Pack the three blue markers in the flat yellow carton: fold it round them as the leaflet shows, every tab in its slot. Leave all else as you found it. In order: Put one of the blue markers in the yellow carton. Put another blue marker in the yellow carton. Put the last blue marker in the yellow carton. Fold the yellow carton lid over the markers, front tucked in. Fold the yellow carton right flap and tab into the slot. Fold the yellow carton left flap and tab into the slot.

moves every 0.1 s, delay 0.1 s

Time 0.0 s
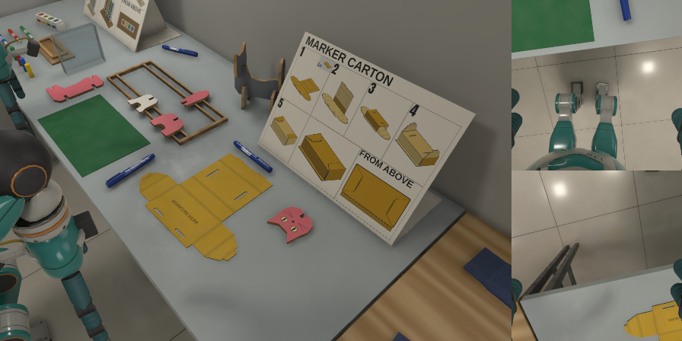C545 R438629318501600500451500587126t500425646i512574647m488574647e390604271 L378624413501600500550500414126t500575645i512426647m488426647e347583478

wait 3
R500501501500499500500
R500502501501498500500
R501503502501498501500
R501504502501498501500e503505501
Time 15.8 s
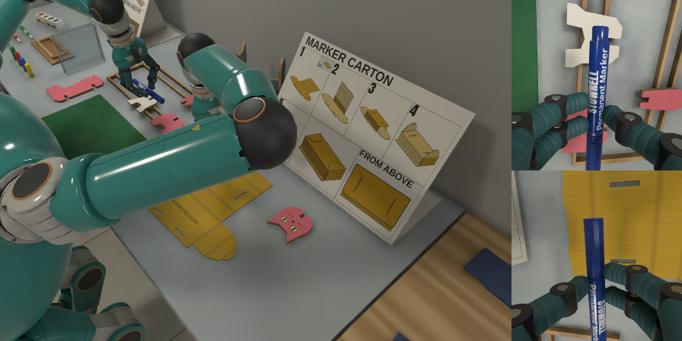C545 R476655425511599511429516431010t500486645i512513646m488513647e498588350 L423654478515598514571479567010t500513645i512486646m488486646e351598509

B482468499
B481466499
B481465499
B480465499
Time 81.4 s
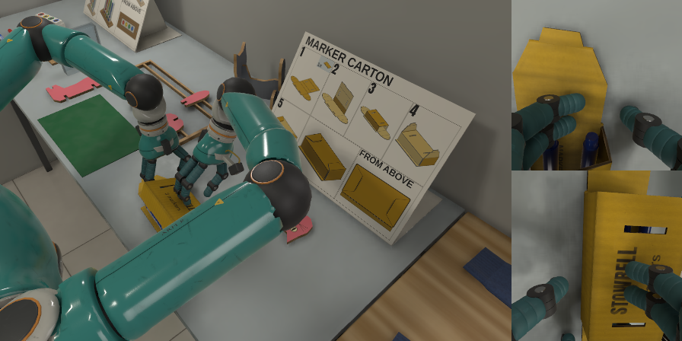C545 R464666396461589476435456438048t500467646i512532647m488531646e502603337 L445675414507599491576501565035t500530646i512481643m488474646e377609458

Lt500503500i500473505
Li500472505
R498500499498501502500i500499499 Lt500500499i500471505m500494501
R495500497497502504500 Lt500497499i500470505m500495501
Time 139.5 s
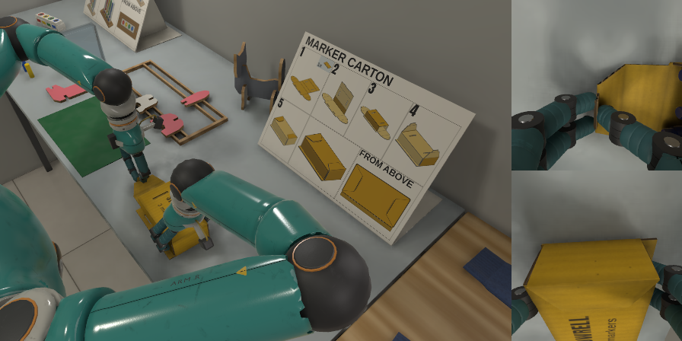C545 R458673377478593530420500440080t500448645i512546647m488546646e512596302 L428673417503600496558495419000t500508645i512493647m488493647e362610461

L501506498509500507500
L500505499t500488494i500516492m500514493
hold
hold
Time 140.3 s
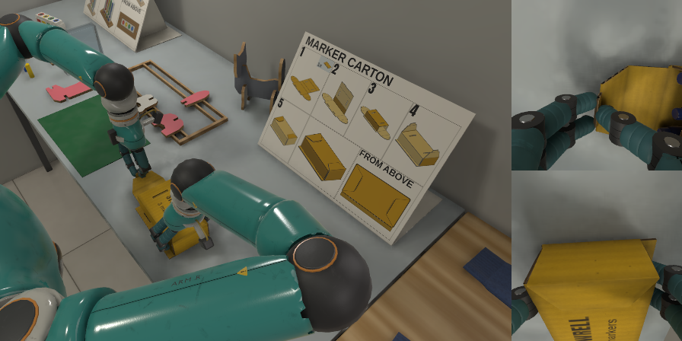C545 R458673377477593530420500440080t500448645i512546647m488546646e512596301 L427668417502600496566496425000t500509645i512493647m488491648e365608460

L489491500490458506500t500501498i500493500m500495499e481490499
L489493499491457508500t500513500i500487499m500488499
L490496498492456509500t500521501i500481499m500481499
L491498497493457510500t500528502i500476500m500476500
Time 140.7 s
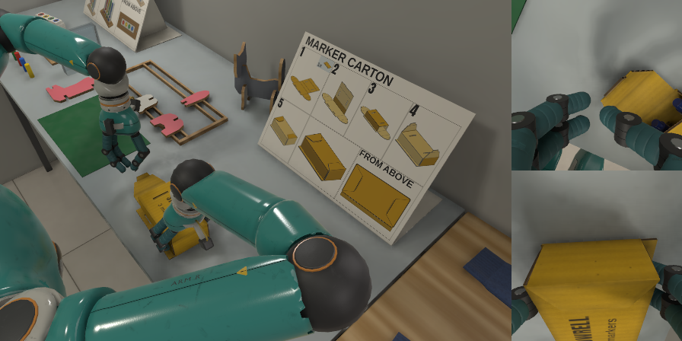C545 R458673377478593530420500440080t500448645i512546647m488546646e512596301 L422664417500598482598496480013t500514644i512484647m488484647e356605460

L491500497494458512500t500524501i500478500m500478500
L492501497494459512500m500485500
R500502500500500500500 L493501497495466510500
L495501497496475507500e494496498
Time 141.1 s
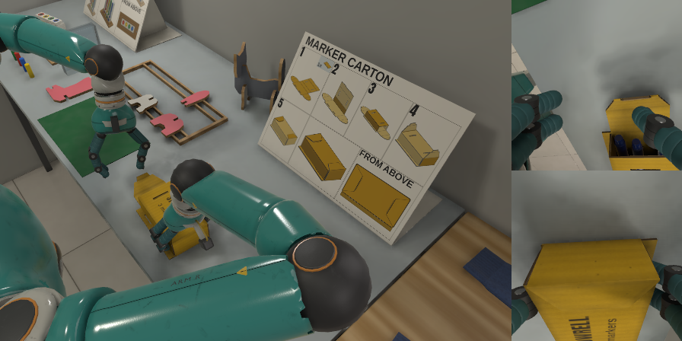C545 R458673377478593530420500440080t500448645i512546647m488546646e512596301 L418664415498596473591513540062t500541646i512461647m488461647e351605460

L498501499498486504500
hold
L500500500
hold
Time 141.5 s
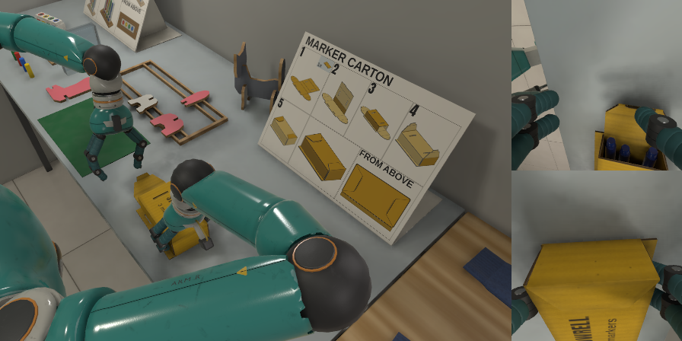C545 R458673377477593530420500440080t500448645i512546647m488546646e512596301 L417665415498595470581519555065t500542645i512460647m488459647e349604460

L500501500
L499506502499501499500
L498511503497501497500
L499511501497500497500
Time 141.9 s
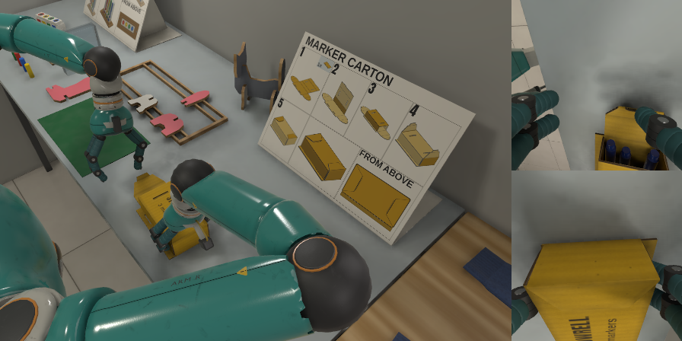C545 R458673377477593530420500440080t500448645i512546647m488546646e512596301 L417666415499595469582518554065t500542645i512460647m488459647e348604460

R499502501 L501508498
L504505494503500502500
R498502502 L507503491507500505500
L509502488509500507500
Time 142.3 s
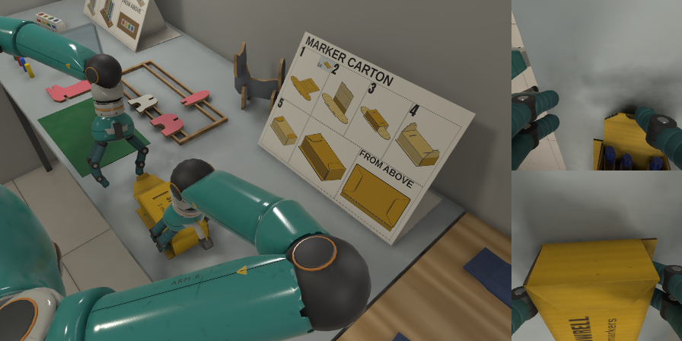C545 R458673377478593530420500440080t500448645i512546647m488546646e512596302 L418669414499595470582518555065t500542645i512460647m488459647e349606460

L509503487508501507500
L506503492505501504500
hold
Lt500503501
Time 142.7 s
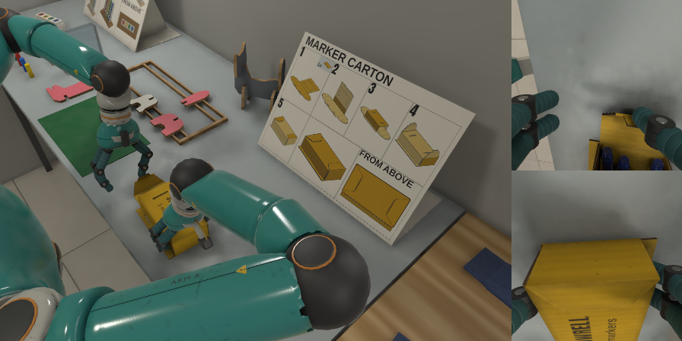C545 R458673377478593530420500440080t500448645i512546647m488546646e512596302 L420669411493598481580517558063t500540645i512460647m488459647e360605460

Lt500504502
L501504497497502501500
L497501502494502499500t500505502
L493499507491502497500t500505501
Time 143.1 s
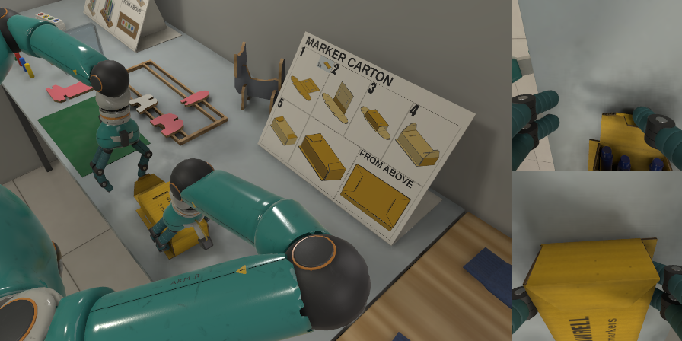C545 R458673377478593530420500440080t500448645i512546647m488546646e512596302 L420669411494598480580517558064t500540646i512460647m488459647e360605460

L491497511489502494500
L492495512489501492500
L495496508492500495500t500499499
Lt500498499
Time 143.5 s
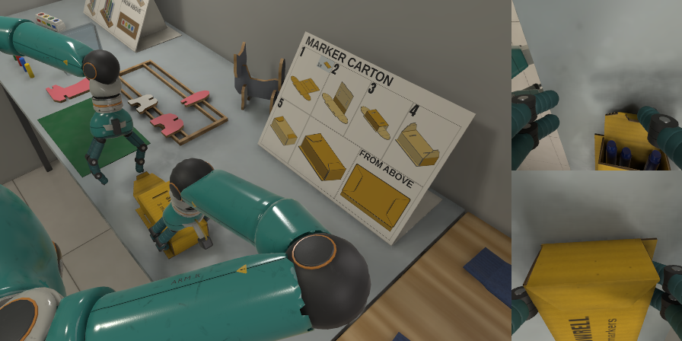C545 R458673378478593530420500440080t500448645i512546647m488546646e512596302 L417667415502594466582518554068t500545646i512460647m488459647e347606460

hold
hold
L501499498501499500500t500499500
L503499496502499501500
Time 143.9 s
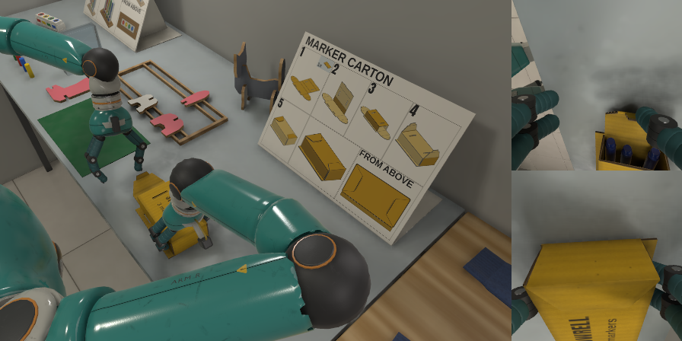C545 R458673378478593530420500440080t500448645i512546647m488546646e512596302 L417667415502593464582518554066t500543645i512460647m488459647e345606460

L504502495
L504505495
L503505495501500500500
L503505495501500501500
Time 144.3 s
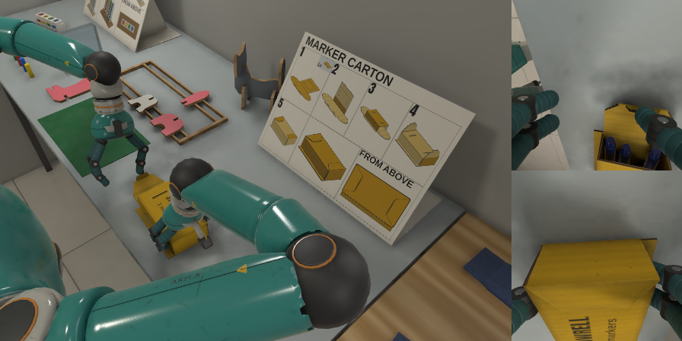C545 R458673378478593530420500440080t500448645i512546647m488546646e512596302 L418668413502594466582518555065t500542645i512460647m488459647e348606460

L504504495501500501500
L504504496501500501500
hold
L501501499
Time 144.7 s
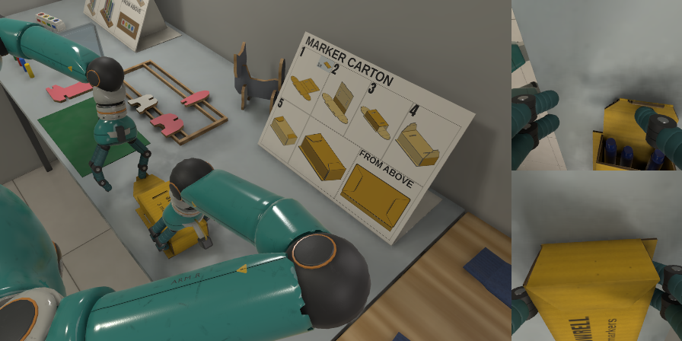C545 R458673378478593530420500440080t500448645i512546647m488546646e512596302 L420670411501595468582518555065t500542645i512460647m488459647e351607460

hold
hold
L501503500
L501507499501500501500e505499500
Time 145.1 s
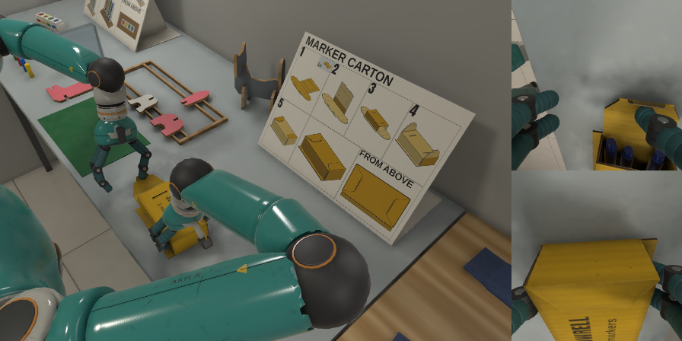C545 R458673378478593530420500440080t500448645i512546647m488546646e512596302 L420670411501595468582518555065t500542645i512460647m488459647e352607460

L501510499
L500510500502500501500
L499507501501500501500
L499502501
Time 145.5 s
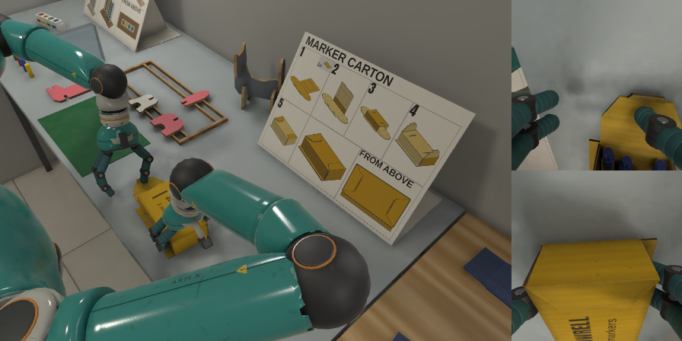C545 R458673378478593530420500440080t500448645i512546647m488546646e512596302 L420673411500595470581517555065t500541645i512460647m488459647e354607461

L498495502
L496488504t500501501
L494488508t500501500
L492493511
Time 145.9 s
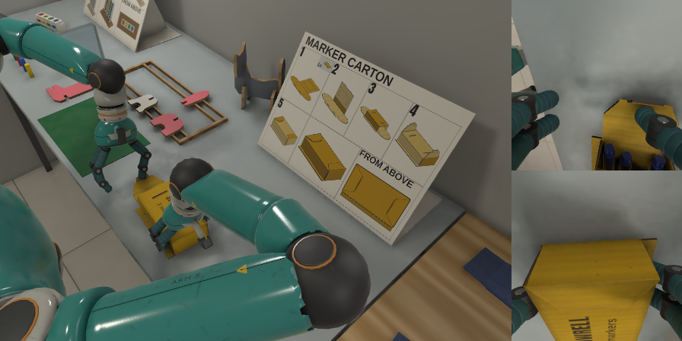C545 R458673378478593530420500440080t500448645i512546647m488546646e512596302 L419670412499595470581518555066t500542646i512459647m488459647e352606460

L492501511
L493507509
L496506505
L499502502
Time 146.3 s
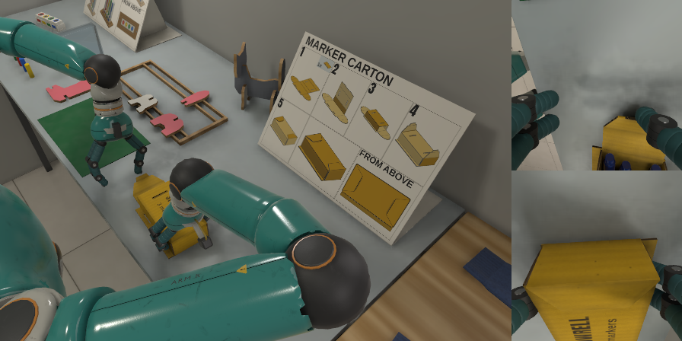C545 R458673378478593530420500440080t500448645i512546647m488546646e512596302 L416671416499595470581518555066t500543645i512460647m488459647e347606460

hold
hold
L502500498
L504500495501500501500
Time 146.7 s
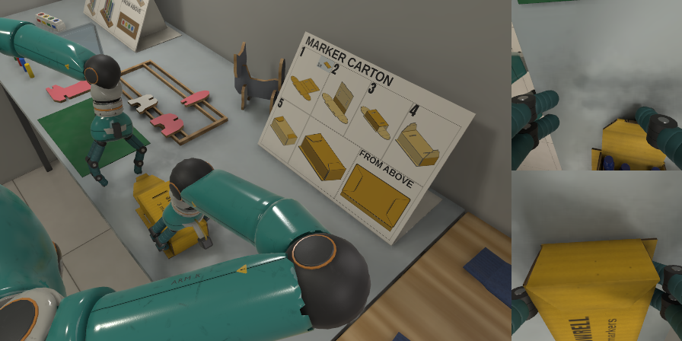C545 R458673378478593530420500440080t500448645i512546647m488546646e512596302 L416671416499595470581518555066t500543645i512460647m488459647e347606460

L505500494502500501500
L505501494502500502500
L504502494502500502500
L504502495502501502500
